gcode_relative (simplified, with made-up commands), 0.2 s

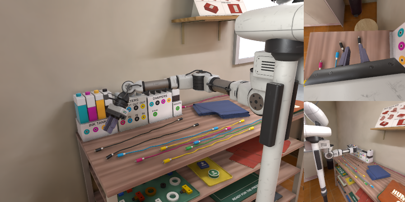R 731 447 101, -15 62 -77, 97 22 -1, 27. Base. Camera -196 701 532, 84 -45 -31, -49 -87 -6

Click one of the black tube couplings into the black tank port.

G91 G1 X6.0 Y7.4 Z-6.5 A1.0 B0.0 C-1.4 S26.6
